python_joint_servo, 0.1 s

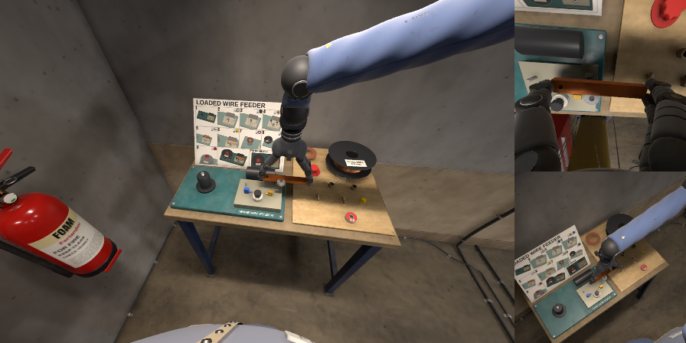R joints 117 21 -116 119 -65 14 -86, 630 -23 102, 0 -1 -100, 1 -100 1, 152, tips 0 -92 176, 15 88 178, -15 89 178. Torso joints 606. Camera 137 8 614, 70 11 -71, 15 -99 0
arm.servo_j([2.041, 0.375, -2.026, 2.082, -1.136, 0.249, -1.493])
arm.gripper.move(0.152)
arm.move_thumb(0.000, -0.092, 0.176)
arm.move_index(0.015, 0.088, 0.178)
arm.move_middle(-0.015, 0.089, 0.178)
torso.move(0.606)

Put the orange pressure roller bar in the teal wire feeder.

arm.servo_j([2.028, 0.287, -1.986, 2.038, -1.132, 0.267, -1.431])
arm.gripper.move(0.144)
arm.move_thumb(0.000, -0.072, 0.183)
arm.move_index(0.015, 0.074, 0.182)
arm.move_middle(-0.015, 0.074, 0.183)
